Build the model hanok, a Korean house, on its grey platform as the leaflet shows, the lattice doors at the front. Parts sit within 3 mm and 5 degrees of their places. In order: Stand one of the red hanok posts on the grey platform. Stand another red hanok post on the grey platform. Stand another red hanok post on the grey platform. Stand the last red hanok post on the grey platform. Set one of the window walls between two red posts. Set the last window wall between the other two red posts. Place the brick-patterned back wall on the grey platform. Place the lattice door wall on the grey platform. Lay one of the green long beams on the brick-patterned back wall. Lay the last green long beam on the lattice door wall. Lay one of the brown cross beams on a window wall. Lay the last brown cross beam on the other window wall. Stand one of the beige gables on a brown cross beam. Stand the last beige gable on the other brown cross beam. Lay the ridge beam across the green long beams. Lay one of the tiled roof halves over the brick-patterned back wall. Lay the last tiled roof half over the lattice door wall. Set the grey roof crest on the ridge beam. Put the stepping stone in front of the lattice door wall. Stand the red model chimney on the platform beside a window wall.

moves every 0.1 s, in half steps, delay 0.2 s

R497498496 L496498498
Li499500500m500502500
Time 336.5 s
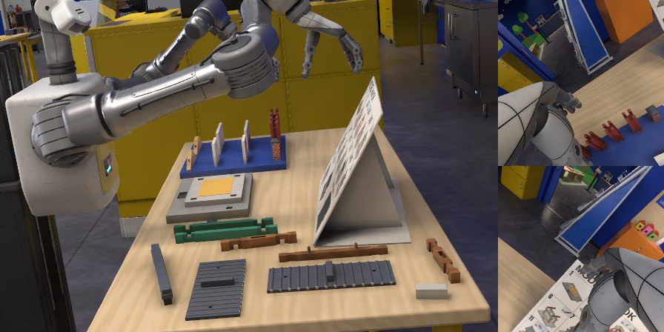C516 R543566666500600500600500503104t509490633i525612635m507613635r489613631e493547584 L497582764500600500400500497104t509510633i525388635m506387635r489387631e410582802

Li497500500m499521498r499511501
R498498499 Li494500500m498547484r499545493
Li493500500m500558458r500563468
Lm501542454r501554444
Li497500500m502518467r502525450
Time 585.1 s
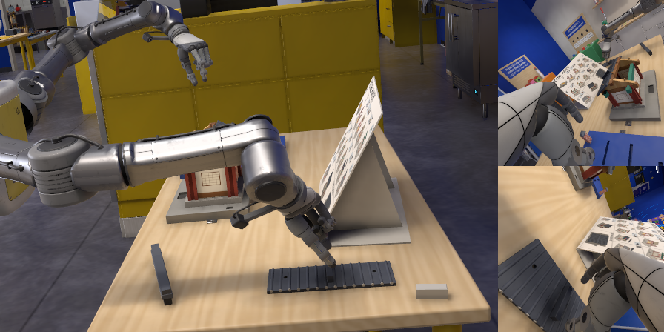C516 R523627539547588497507500600039t513514634i516592635m507547580r489543571e415574530 L457575752517596478442527577028t514480634i517419635m507453580r489457571e352547804

Rt500501500i500495500
Ri500495500
Rt500502500i500495500
Ri500495500
Ri500495500
Rt500501500i500495500
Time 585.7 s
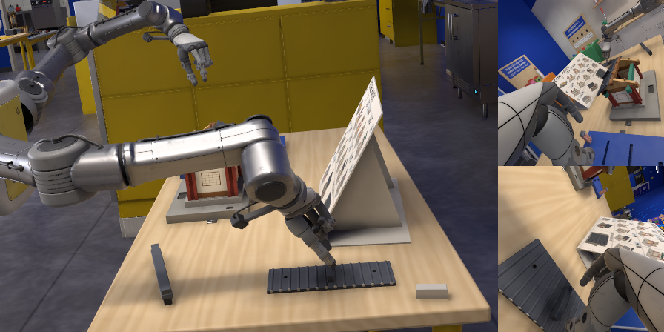C516 R523627539547588497507500600036t513515634i516587635m507547580r489543571e415574530 L457575752517596478442527577028t514480634i517419635m507453580r489457571e352547804

Rt500502500i500495500
Rt501503500i500495500
Rt501504500i500495500
Rt501504500i500495500
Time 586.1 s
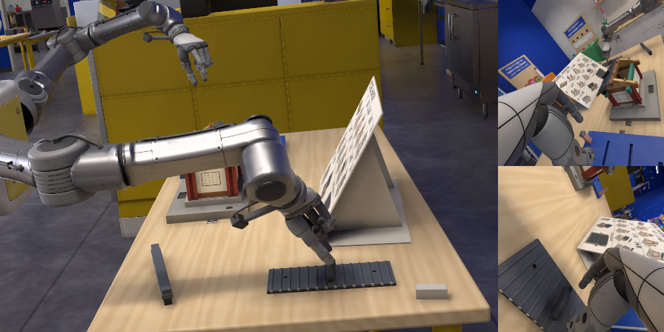C516 R523627539547588497507500600031t513516634i516580635m507547580r489543571e415574530 L457575752517596478442527577028t514480634i517419635m507453580r489457571e352547804

Rt501504500i500495500
Rt501504500i500495500
Rt501504500i500495500
Rt501504500i500495500
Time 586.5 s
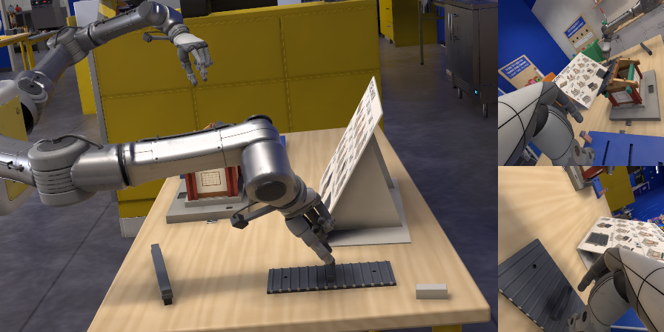C516 R523627539547588497507500600024t514521634i517575636m507547580r489543571e415574530 L457575752517596478442527577028t514480634i517419635m507453580r489457571e352547804

Rt501504500i500495500
Rt501504500i500494500
Rt500504500i500494500
Rt501504500i501494500
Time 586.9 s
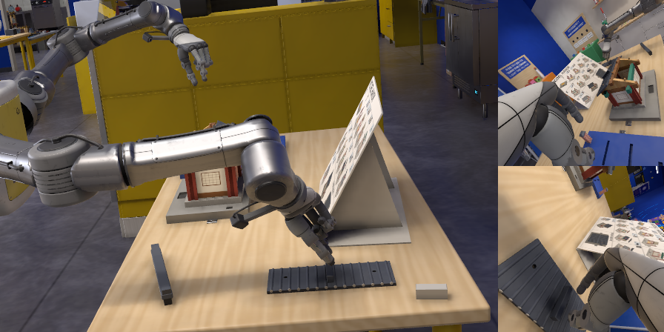C516 R523627539547588497507500600016t515526634i517569636m507547580r489543571e415574530 L457575752517596478442527577028t514480634i517419635m507453580r489457571e352547804

Rt501504500i501494500
Rt501504500i501494500
Rt501504500i501494499
Rt500504500
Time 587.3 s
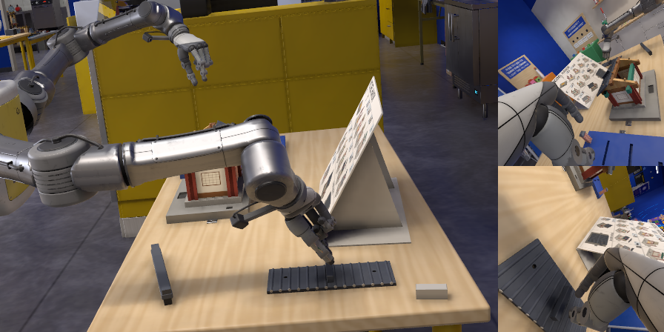C516 R523627539547588497507500600008t515530634i518561636m507547580r489543571e415574530 L457575752517596478442527577028t514480634i517419635m507453580r489457571e352547804

Rt501504500
Rt501504500i500499500
Rt501504500
Rt501504500
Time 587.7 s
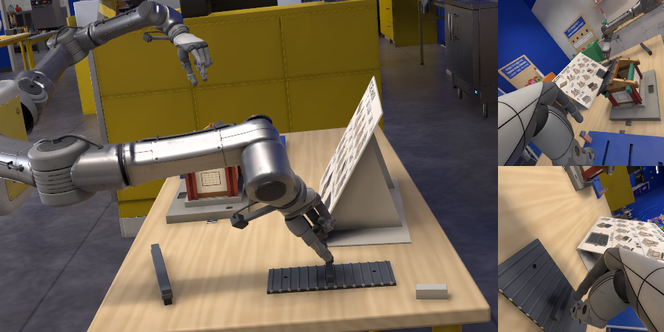C516 R523627539547588497507500600000t516535634i518556635m507547580r489543571e415574530 L457575752517596478442527577028t514480634i517419635m507453580r489457571e352547804

Rt501504500
Rt501504500
Rt501504500
Rt501504500
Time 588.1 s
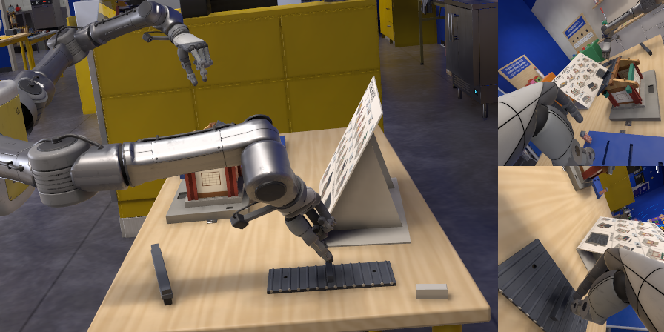C516 R523627539547588497507500600000t517540634i518555635m507547580r489543571e415574530 L457575752517596478442527577028t514480634i517419635m507453580r489457571e352547804

Rt501505500
Rt500501499
R496502495504498500500t498491500i499509501
R495506493508496502500t496474501i498527502
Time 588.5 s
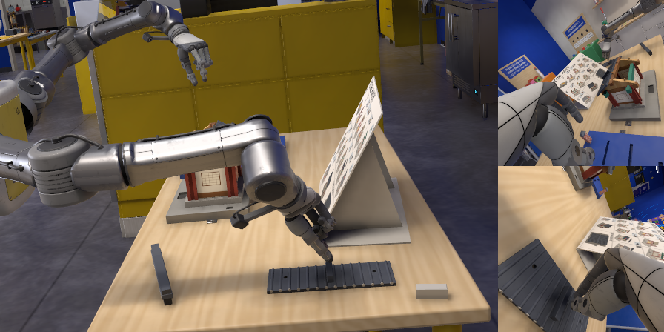C516 R523627539547588497507500600000t517543635i518556636m507547580r489543571e415574530 L457575752517596478442527577028t514480634i517419635m507453580r489457571e352547804

R496506495t494466500i498534500
Rt496473499i499529499
Ri500516498
hold
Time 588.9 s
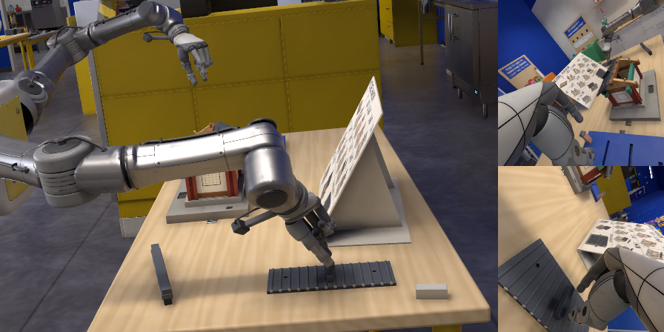C516 R522628538547588501505496600026t514521636i516580638m507547580r489543571e417575531 L457575752517596478442527577028t514480634i517419635m507453580r489457571e352547804

hold
hold
hold
hold
